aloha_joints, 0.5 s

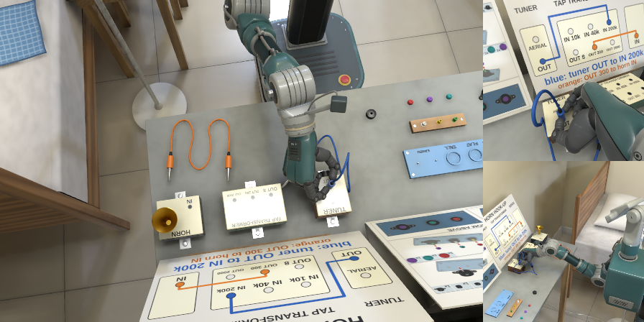R joints 17 18 -5 103 18 -64 61, 636 -173 46, 41 56 -72, 81 -59 0, 7, tips 21 30 107, 18 59 108, 7 45 63, -10 42 56, -22 41 51. Torso joints 624. Camera 784 -353 835, -28 1 -96, 16 99 -3
[0.305, 0.312, -0.079, 1.804, 0.320, -1.109, 1.062, 0.07, 0.021, 0.030, 0.107, 0.018, 0.059, 0.108, 0.007, 0.045, 0.063, -0.010, 0.042, 0.056, -0.022, 0.041, 0.051, 0.624]

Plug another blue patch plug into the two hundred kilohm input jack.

[0.277, 0.235, -0.074, 1.955, -0.068, -1.336, 1.281, 0.06, 0.019, 0.032, 0.107, 0.018, 0.061, 0.108, 0.006, 0.044, 0.071, -0.010, 0.041, 0.064, -0.021, 0.038, 0.057, 0.624]
